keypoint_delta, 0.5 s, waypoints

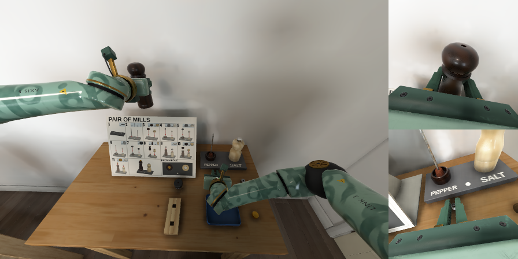R 104 581 353, 8 57 82, 100 -1 -9, 11. L -192 179 472, 1 27 96, 100 0 0, 45. Base. Camera 602, 0 65 76, 100 0 0

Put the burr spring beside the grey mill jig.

R500503500505501499496501500 L500500500485499500516499500
